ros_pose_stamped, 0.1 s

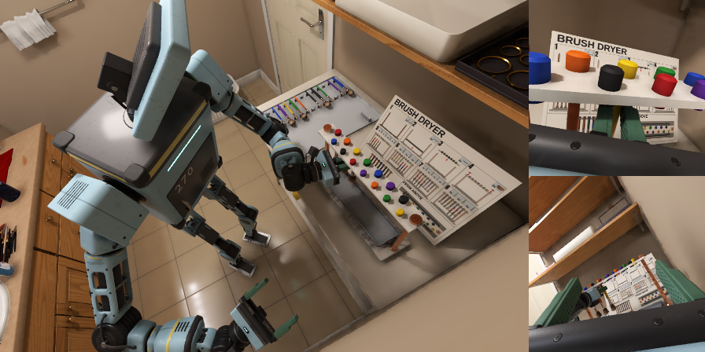R 506 -249 221, 51 73 45, 86 -41 -31, 99. L 576 227 214, 81 59 -1, 59 -81 0, 11. Base. Camera 632 -272 906, -38 42 -82, 89 41 -20
right_pose: {position: {x: 0.5063, y: -0.2488, z: 0.2214}, orientation: {x: -0.499, y: -0.158, z: -0.674, w: 0.521}}
right_gripper: {position: 0.0995}
left_pose: {position: {x: 0.5756, y: 0.2266, z: 0.2140}, orientation: {x: -0.676, y: -0.220, z: -0.668, w: 0.220}}
left_gripper: {position: 0.0108}
base: {forward: 0.0000, left: 0.0000, turn_left: 0.000}

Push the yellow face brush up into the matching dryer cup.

right_pose: {position: {x: 0.5060, y: -0.2487, z: 0.2217}, orientation: {x: -0.499, y: -0.158, z: -0.674, w: 0.521}}
left_pose: {position: {x: 0.5755, y: 0.2266, z: 0.2149}, orientation: {x: -0.673, y: -0.219, z: -0.671, w: 0.221}}
left_gripper: {position: 0.0000}
base: {forward: 0.0002, left: 0.0000, turn_left: 0.000}
